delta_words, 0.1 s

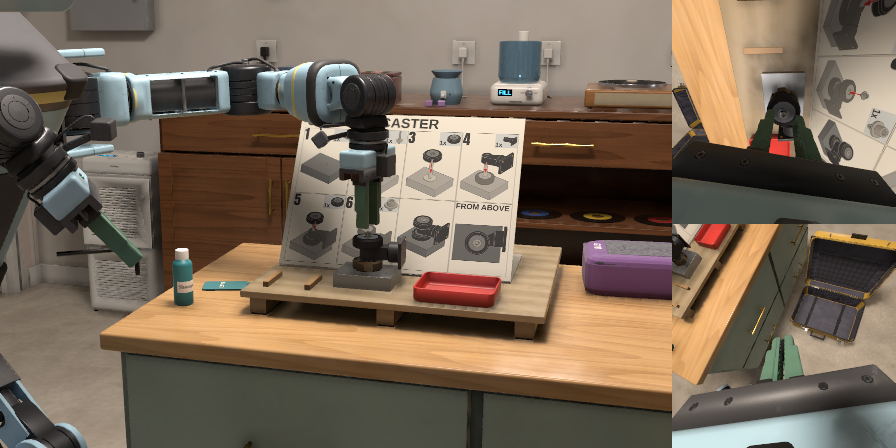R -250 282 1065, 61 77 18, 28 0 -96, 4. L 52 340 1506, 0 100 -1, 52 1 86, 26. Base. Camera 1154, 0 23 97, 100 1 0

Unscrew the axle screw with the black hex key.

R right 0 close 4 L down 4 tipaway 0 B500500500
